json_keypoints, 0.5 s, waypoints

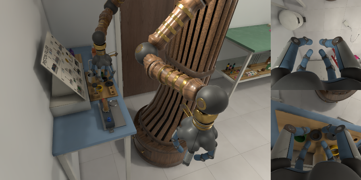R 465 -215 837, 0 0 -100, 66 75 0, 62, tips 0 -41 179, 41 0 179, 0 41 179, -42 0 179. L 416 545 925, -2 -2 -100, -86 -50 2, 40, tips 0 30 179, 30 0 179, 0 -30 179, -30 0 179. Base. Camera 775 732 1514, -40 -66 -63, -86 51 2
{"right": {"points": [464.9, -215.6, 957.2, 437.8, -246.2, 837.2, 491.5, -184.7, 837.2], "thumb": [0.0, -40.5, 178.5], "index": [41.3, 0.1, 179.2], "middle": [0.3, 40.6, 178.8], "ring": [-41.5, 0.4, 179.3]}, "left": {"points": [417.4, 546.5, 1045.0, 389.8, 529.6, 925.7, 441.4, 559.6, 924.4], "thumb": [0.0, 29.7, 178.9], "index": [29.6, 0.1, 178.5], "middle": [0.0, -29.6, 178.5], "ring": [-29.7, 0.1, 178.5]}, "base": [0.0, 0.0, 0.000]}

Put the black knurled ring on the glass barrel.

{"right": {"points": [464.8, -215.4, 945.7, 439.7, -244.0, 825.6, 490.2, -186.4, 825.8], "thumb": [0.0, -37.5, 178.5], "index": [36.3, -0.3, 179.1], "middle": [0.3, 36.6, 178.8], "ring": [-36.7, -0.1, 179.1]}, "left": {"points": [417.6, 546.6, 1044.9, 389.7, 529.4, 925.6, 441.7, 559.7, 924.3], "thumb": [0.0, 30.0, 179.0], "index": [30.0, 0.0, 178.7], "middle": [0.0, -29.9, 178.7], "ring": [-30.0, 0.0, 178.7]}}
